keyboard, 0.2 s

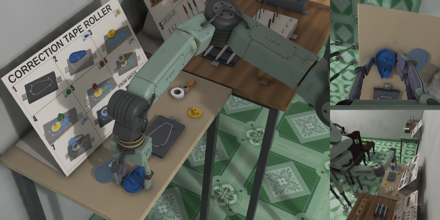R -83 955 707, 0 100 -1, -92 0 39, 61. Camera 1755, 0 71 70, 100 1 0

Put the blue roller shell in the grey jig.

> x14
